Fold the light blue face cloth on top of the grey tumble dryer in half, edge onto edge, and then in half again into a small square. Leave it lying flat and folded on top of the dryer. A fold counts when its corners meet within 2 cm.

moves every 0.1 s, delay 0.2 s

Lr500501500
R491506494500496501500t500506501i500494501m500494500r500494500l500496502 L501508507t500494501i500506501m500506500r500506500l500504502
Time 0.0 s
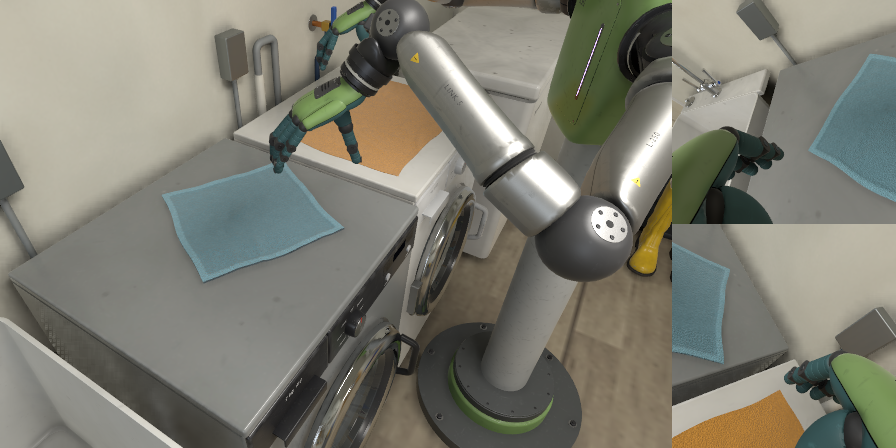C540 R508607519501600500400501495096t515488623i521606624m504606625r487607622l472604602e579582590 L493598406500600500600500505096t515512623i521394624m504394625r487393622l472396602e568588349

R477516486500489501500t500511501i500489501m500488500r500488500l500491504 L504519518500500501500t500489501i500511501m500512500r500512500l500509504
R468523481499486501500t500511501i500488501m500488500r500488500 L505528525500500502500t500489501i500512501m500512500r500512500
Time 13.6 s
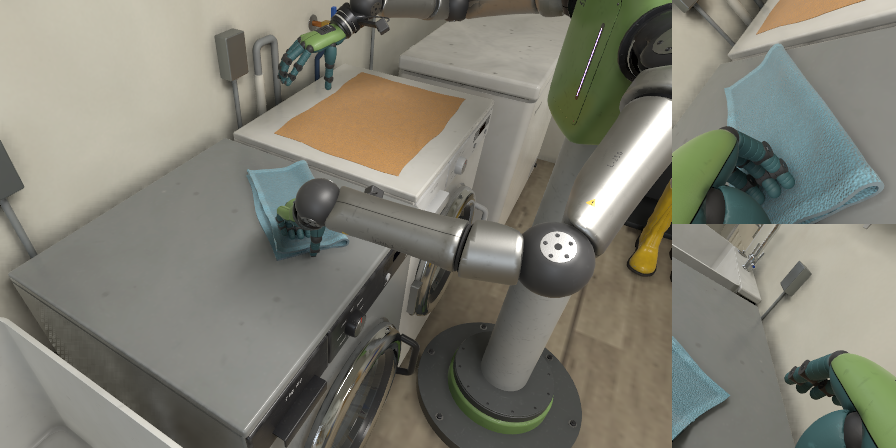C540 R485616512471595485422468447096t515488623i521606624m504606625r487607622l472602603e581591588 L487657423497600507533508406036t515479624i521428625m504428625r487428621l472426609e568606358

Lt500495500i500506500r500504500l500505500
Li500506500m500504500r500504500l500505500
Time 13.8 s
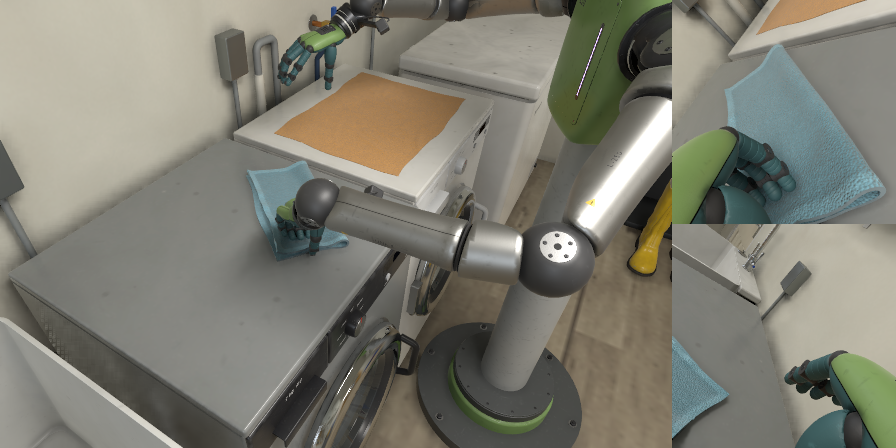C540 R485616512471595485422468447096t515488623i521606624m504606625r487607622l472602603e581591588 L487657423497600507533508406030t515476624i521431626m504432625r487431621l472430609e568606358

Lt500495500i500507500m500504501r500504500l500505500
Lt500495500i500507500m499504501r500504500l500505500
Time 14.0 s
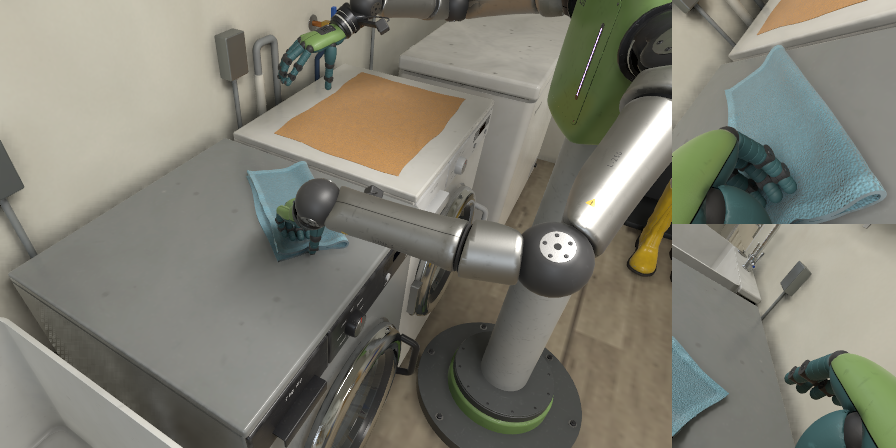C540 R485616512471595485422468447096t515488623i521606624m504606625r487607622l472602603e581591588 L487657423497600508533508406025t515473625i521434626m504434625r487433621l472433609e568606358

Li500507499m499504500r500504500l500505500
Lt500495500i500503499m500505500r500504500l501505500
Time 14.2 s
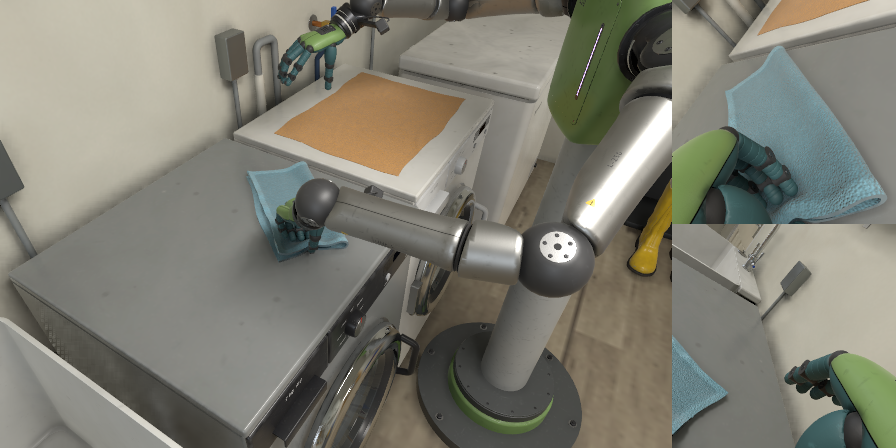C540 R485616512471595485422468447096t515488623i521606624m504606625r487607622l472602603e581591588 L487657423497600508534508406020t515471625i521436626m505436625r487435621l472436609e568606358

Lt500495500m500505500r500504500l501505500
Lt500494499m500505500r500504500l500505500
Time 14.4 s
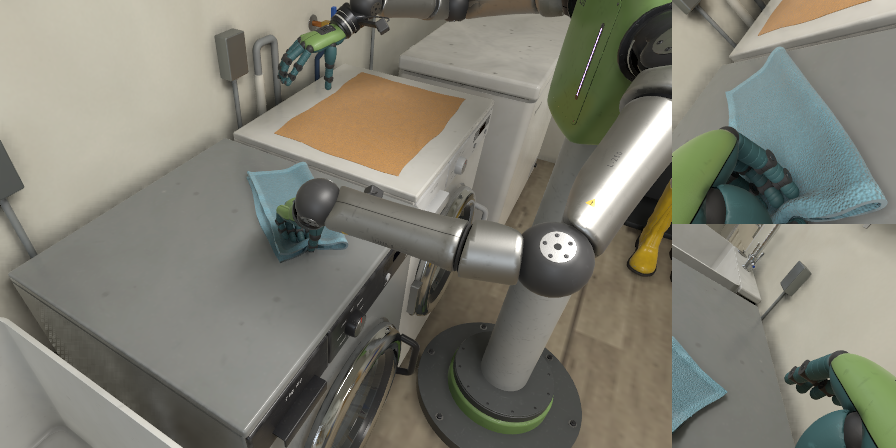C540 R485616512471595485422468447096t515488623i521606624m504606625r487607622l472602603e581591588 L487657423497600508534508406015t515468625i521439626m504438625r487438621l472439609e568606358

Lt500494500m500501500r500504500l500505500
Lt499493500r500505500l500505500
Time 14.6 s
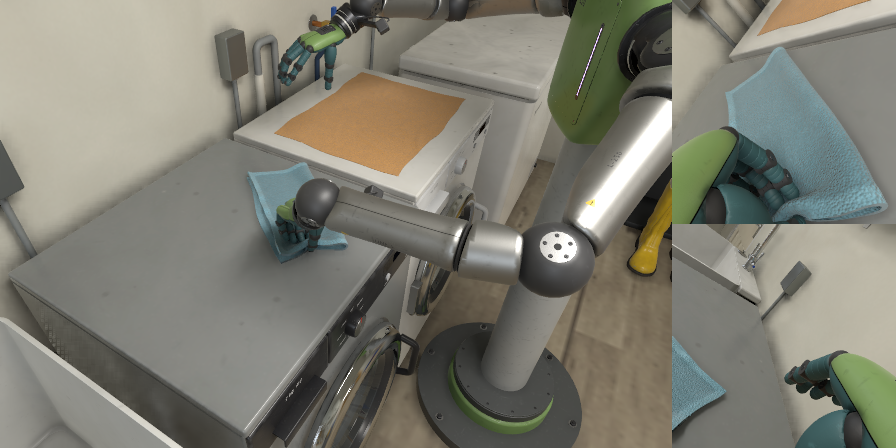C540 R485616512471595485422468447096t515488623i521606624m504606625r487607622l472602603e581591588 L487657423497600508534508406012t516467625i521440626m504440625r487440621l473442609e568606358

Lt499494500m500499500r500505500l500505500
Lt499496499i500502500m500501500r500503500l500501500
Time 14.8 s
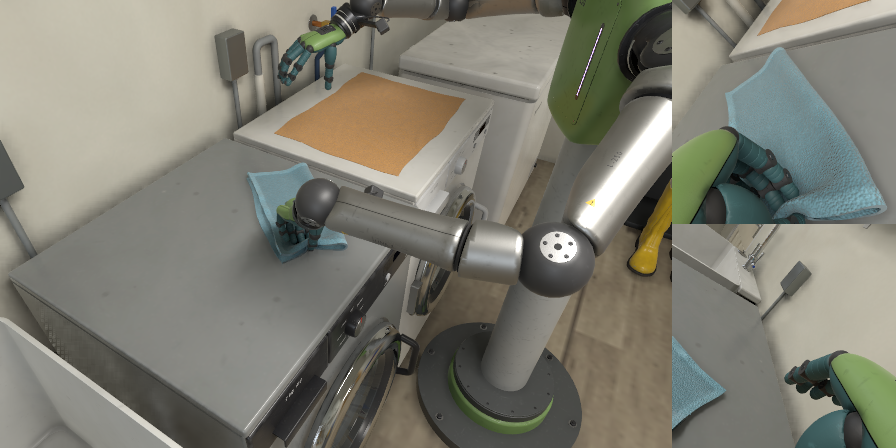C540 R485616512471595485422468447096t515488623i521606624m504606625r487607622l472602603e581591588 L487657423497600508533508406009t516465625i521440626m504441626r487442621l472445609e568606358

Lt501482493i499511497m500506498r500502500l500498500
Lt503468484i499518493m500510496
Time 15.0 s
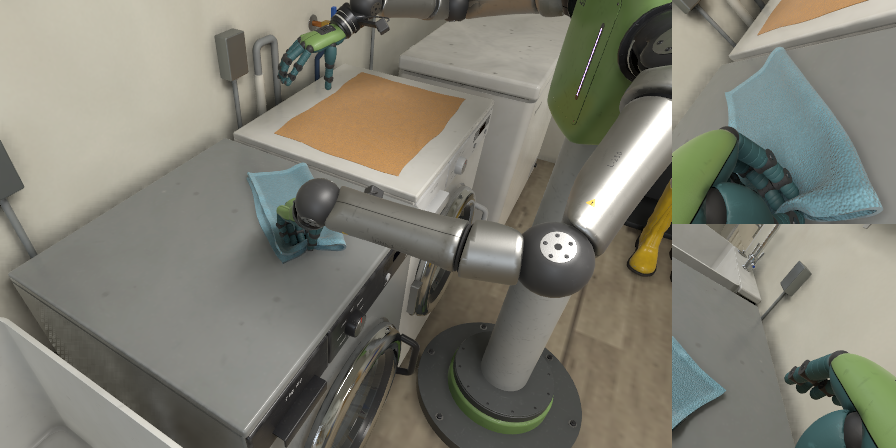C540 R485616512471595485422468447096t515488623i521606624m504606625r487607622l472602603e581591588 L487657423497600508534508406008t515462626i521439626m504440625r487445622l472448609e568606358

Lt505460476i499524490m501513495
hold
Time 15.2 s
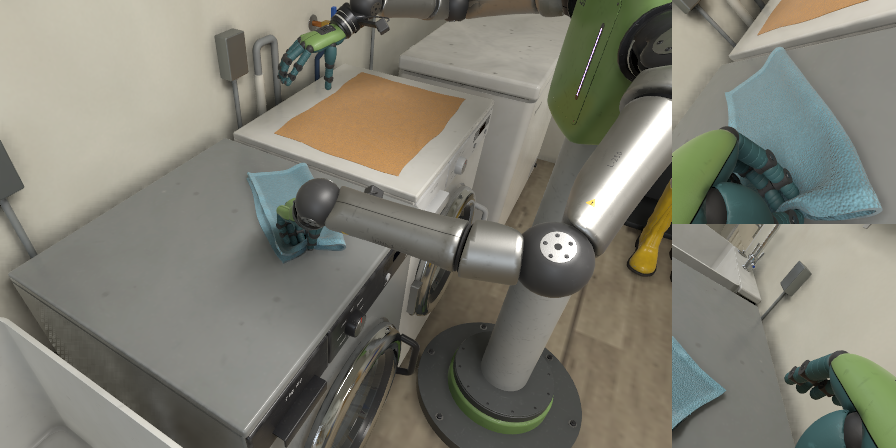C540 R485616512471595485422468447096t515488623i521606624m504606625r487607622l472602603e581591588 L487657423497600508534508406005t515461625i521440626m504441625r487446622l472448609e568606358

hold
L501506499i502523490
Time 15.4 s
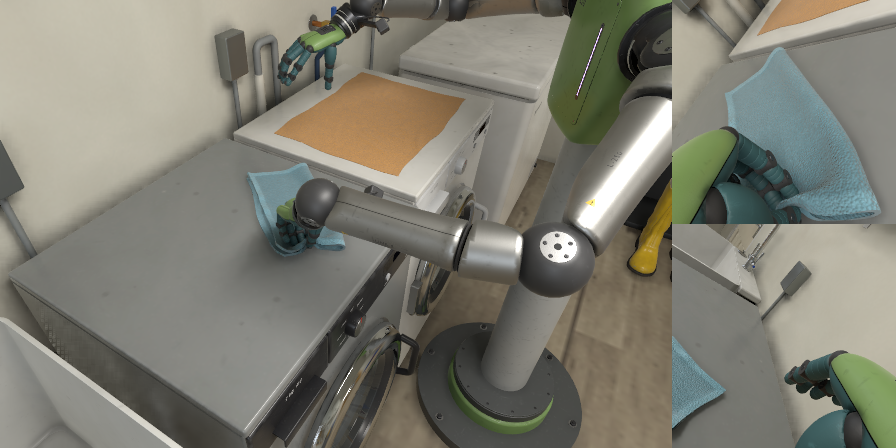C540 R485616512471595485422468447096t515488623i521606624m504606625r487607622l472602603e581591588 L487657423497600508533508406002t515458624i520441626m504442625r487447622l472446609e568606358

Lt507464478
hold
Lt506463478i501524490m500513495r500502500
Li501524489
